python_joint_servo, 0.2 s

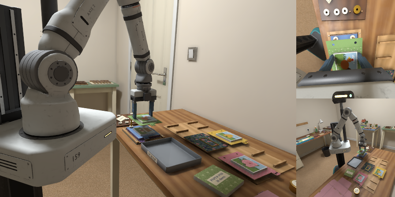R joints -72 29 127 0 24 114, 189 395 96, 0 1 -100, 68 74 1, 73. Torso joints 542. Base. Camera 477 -403 363, -31 93 -22, 94 32 4
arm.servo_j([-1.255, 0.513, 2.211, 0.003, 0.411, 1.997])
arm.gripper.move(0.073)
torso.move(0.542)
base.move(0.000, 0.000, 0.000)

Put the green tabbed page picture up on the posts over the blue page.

arm.servo_j([-1.265, 0.521, 2.203, 0.003, 0.410, 2.006])
arm.gripper.move(0.065)
